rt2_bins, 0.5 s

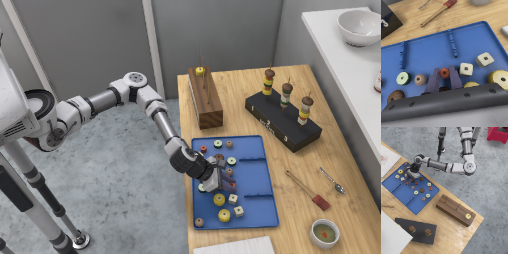R 697 -343 25, 60 -37 -70, -52 -85 0, 23. Base. Camera 277 -837 1044, 33 58 -74, 84 -54 -5

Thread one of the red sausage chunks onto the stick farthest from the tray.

0 128 128 128 128 129 128 212 128 128 128
